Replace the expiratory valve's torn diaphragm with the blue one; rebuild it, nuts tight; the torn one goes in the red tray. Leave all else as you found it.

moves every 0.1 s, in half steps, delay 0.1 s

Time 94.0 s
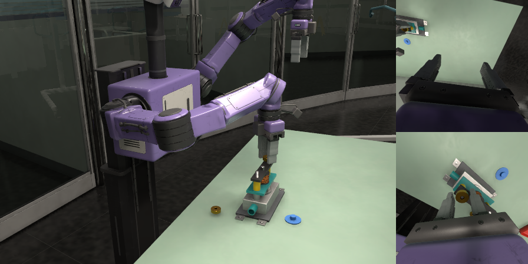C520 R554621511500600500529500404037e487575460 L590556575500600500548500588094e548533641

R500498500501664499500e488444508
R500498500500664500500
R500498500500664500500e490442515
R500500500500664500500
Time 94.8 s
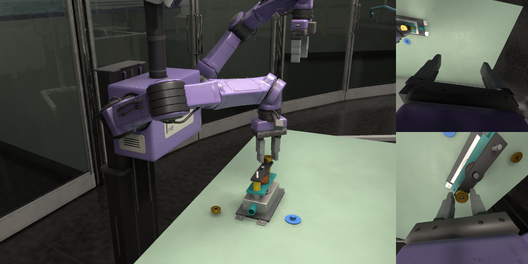C520 R554621511500600500402500481037e484558464 L590556575500600500548500588094e548533641

R500498500500666500500e490442534
R500498500500664500500
R499500499500664500500
R500500500500664500500e489442546
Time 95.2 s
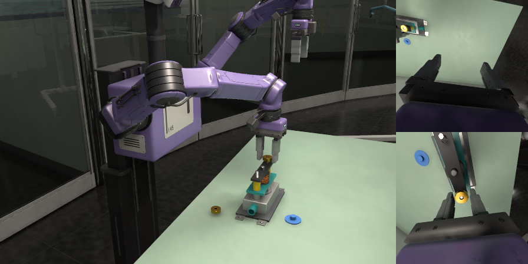C520 R554621511500600500420500560037e483549469 L590556575500600500548500588094e548533641

R499500499500664500500
R501498499500664500500
R501498499500664500500e491444561
R501498499500664500500
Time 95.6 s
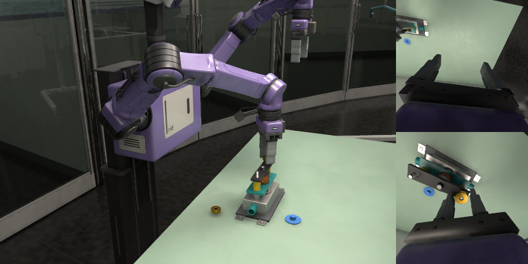C520 R554621511500600500491500600037e482540477 L590556575500600500548500588094e548533641

R500500500500664500500e494452566
R500500500500664500500
R499500499500664500500
R499500499500664500500e495462582
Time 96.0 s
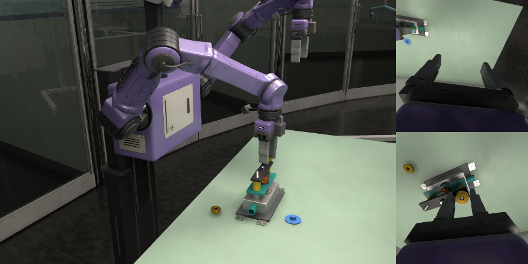C520 R554621511499600500568500573037e481532487 L590556575500600500548500588094e548533641

R500498497499664499500
R501498499499664499500e497474585
R501498499499658499500
R500500500500618500500
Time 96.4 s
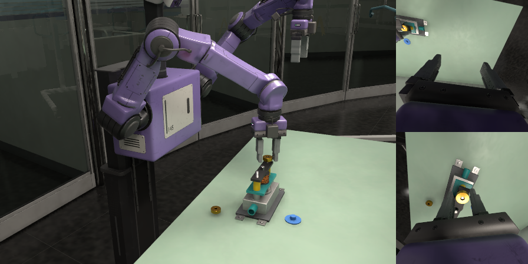C520 R554621511500600500600500498037e480527500 L590556575500600500548500588094e548533641

R500500500500566500486
R500500500500490500500
R500500500500428500500e500508456
R500500500500384500500
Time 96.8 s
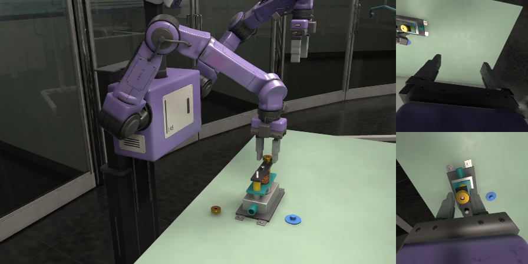C520 R554621511500600500590500456037e480526505 L590556576500600500548500588094e548533641

R499500499500364500500
R500498497500356500500
R499498499500352500500e501530419
R499498499500352500500
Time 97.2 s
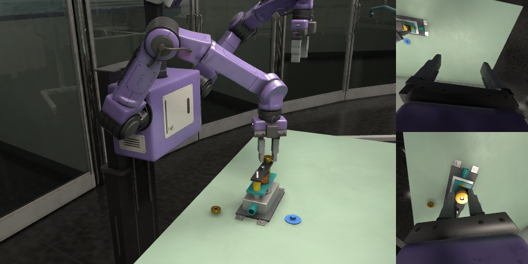C520 R554621511500600500599500512029e480527497 L590556575500600500548500588094e548533641

R500498500500352500500
R500498500500352500500e504544425
R500498500500352500500
R500498500500352500500
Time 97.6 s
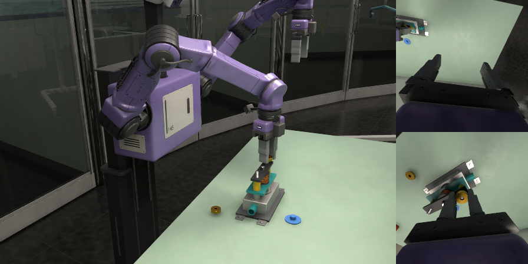C520 R554621511500600500563500577029e481532486 L590556575500600500548500588094e548533641

R500498500500352500500e506552437
R500498500500352500500
R500498500500352500500
R500498500500352500500e509556451
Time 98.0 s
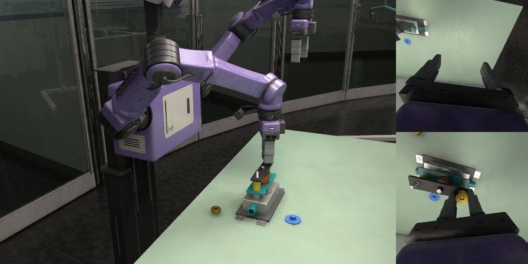C520 R554621510500600500493500600029e481540477 L590556575500600500548500588094e548533641

R499498501500352500500
R499498501500352500500
R499498501500350500500e510558461
R499496501500346500500
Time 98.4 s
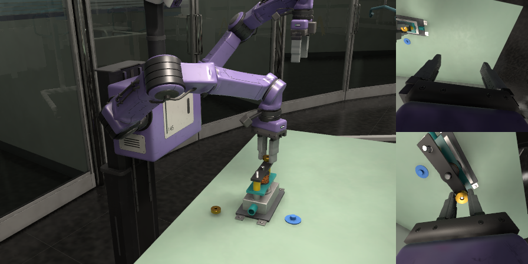C520 R554621510500600500426500568029e483548470 L590556575500600500548500588094e548533641

R499496501500342500500
R499494501500340500500e509558472
R499494501500338500500
R499496501500336500500e511564476
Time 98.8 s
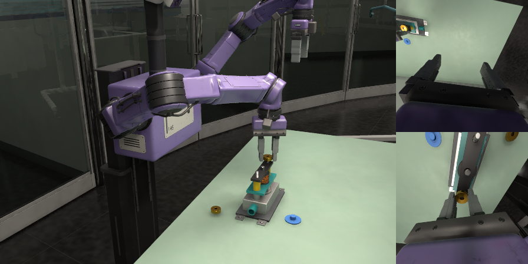C520 R554620510500600500400500495029e484556465 L590556575500600500548500588094e548533641

R500496500500344500500
R500498500500382500500
R500498500500428500500
hold
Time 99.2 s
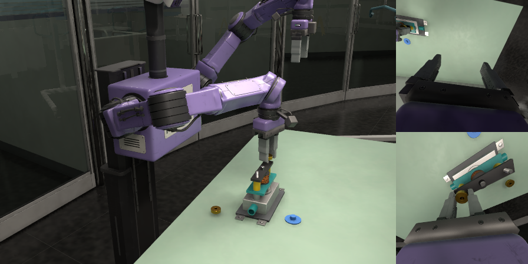C520 R554620510500600500433500426029e485564462 L590556575500600500548500588094e548533641

hold
hold
hold
R499476501500510500500
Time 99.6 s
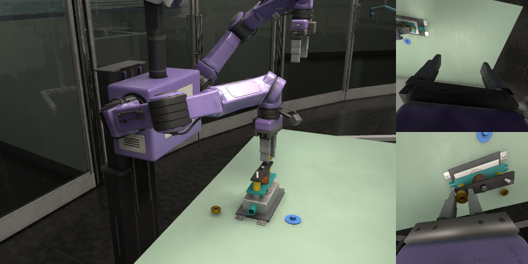C520 R554620511500600500445500417029e486565462 L590556575500600500548500588094e548533641

R499454501500522500500e496474507
R496434504500530500500
R490432512500534500500
R469442537501536501500
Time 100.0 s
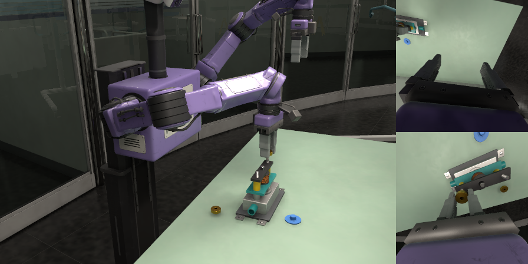C520 R554615511500600500439500421029e485563462 L590556575500600500548500588094e548533641

R447460566501536501500
R429486588501536501500e487454518
R421514597499536501500e495466518
R426556588499536501500
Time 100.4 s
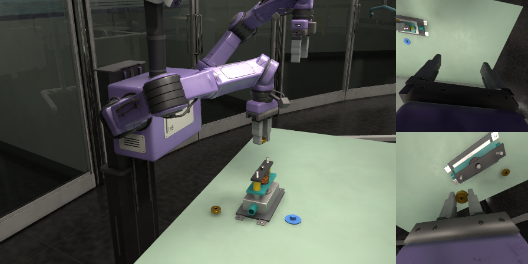C520 R548608518500600500425500434029e483555465 L590556575500600500548500588094e548533641

R438592574500536500500
R454624554501536501500
R469640537503536500500e532540502
R479648525503536500500e537552501
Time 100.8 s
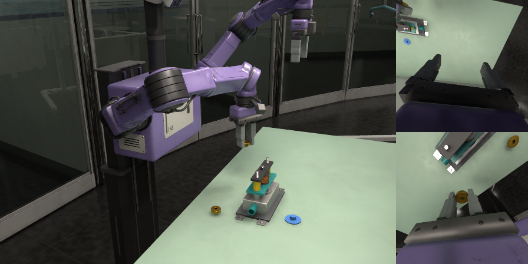C520 R539618530500600499414500449029e484554467 L590556575500600500548500588094e548533641

R487648515501534499500e537558501
R490632510500526500500e535558503
R494610505e530548505
R497578503e520538501
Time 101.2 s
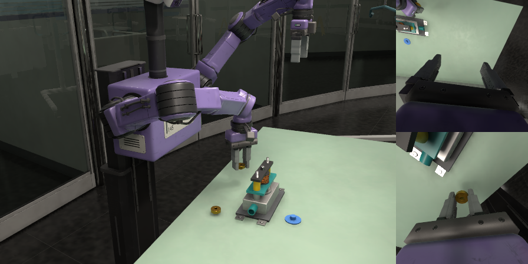C520 R536640533500600500406500465029e490561467 L590556575500600500548500588094e548533641

R499552501
hold
hold
hold
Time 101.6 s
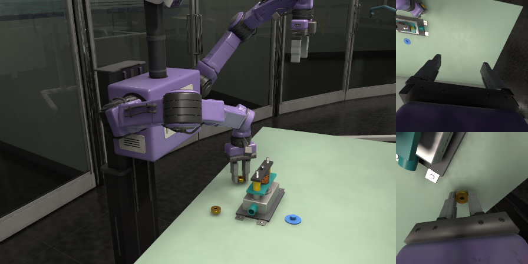C520 R536650533500600500405500468029e493566468 L590556575500600500548500588094e548533641

hold
R500500500
hold
R500500500500500500517
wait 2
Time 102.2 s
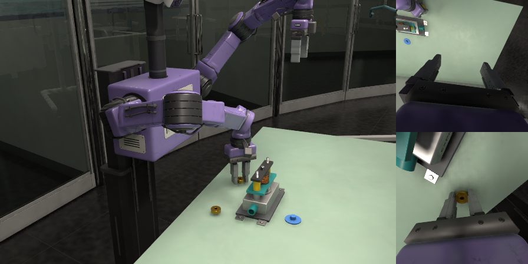C520 R536651533500600500405500468037e493567468 L590556575500600500548500588094e548533641

hold
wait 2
R500476500500512500500
R500448500500526500500
R500408500501536499500
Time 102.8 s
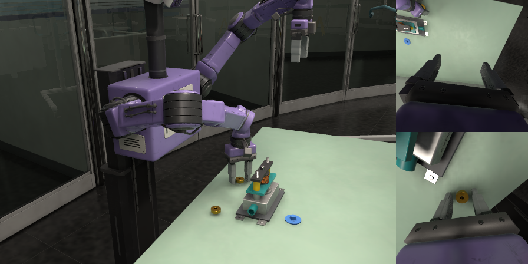C520 R536650533500600500405500469046e493566468 L590556575500600500548500588094e548533641

R499380499500542500500e463426505
R500362494500542500500e455422504
R503358486500544500500e450424506
R514370459500544500500e445436497
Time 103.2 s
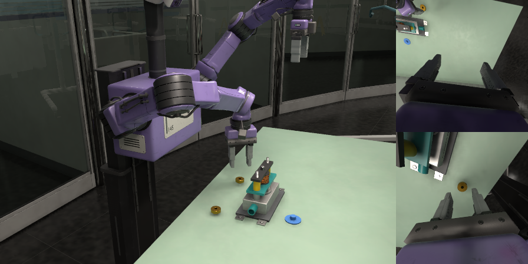C520 R536633533500600500401500490046e488556468 L590556575500600500548500588094e548533641

R525390430500544500500
R537422399501544501500
R542452378501544501500
R548482367501544501500
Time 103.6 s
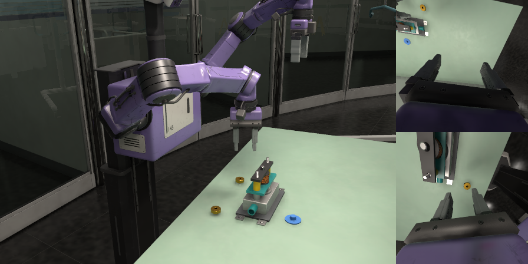C520 R540616521500600501401500515046e478548466 L590556576500600500548500588094e548533641

R548504364499542501500e473522468
R542530384499542501500
R533548409497540500500
R520552443499532499500
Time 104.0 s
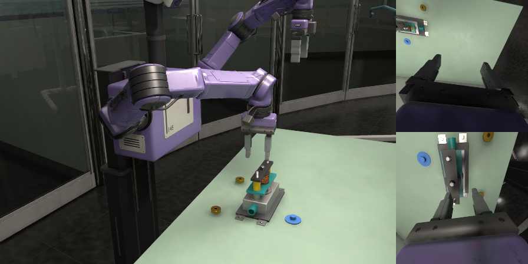C520 R546617504500600501406499534046e475550462 L590556575500600500548500588094e548533641

R509546469
R505530487
R502518496
R500508500
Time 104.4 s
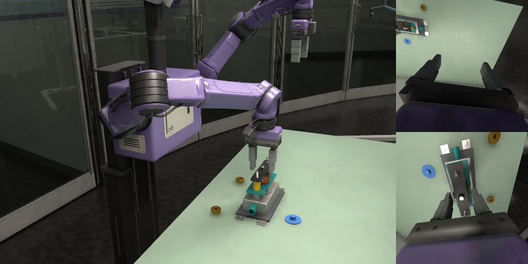C520 R548624499500600500410500544046e475553460 L590556575500600500548500588094e548533641

hold
hold
hold
R500500500500500500474
hold
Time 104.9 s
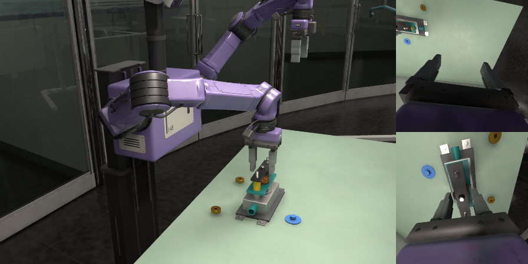C520 R548625499500600500410500544046e475553460 L590556575500600500548500588094e548533641

hold
hold
R500496500
R500476500
R500450500500500500504
